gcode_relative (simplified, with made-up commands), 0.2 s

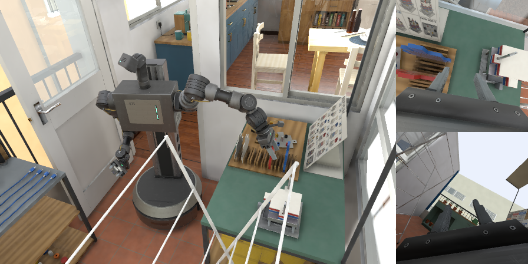R 344 -174 712, 81 19 56, -31 -67 68, 50. L 407 733 970, 12 48 -87, 97 -24 0, 58. Base. Camera 1454 572 1862, -79 -16 -59, -15 99 -6

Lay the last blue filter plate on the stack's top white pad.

T2 G91 G1 X-31.0 Y21.3 Z2.8 A-8.0 B1.7 C-0.1 S58.1
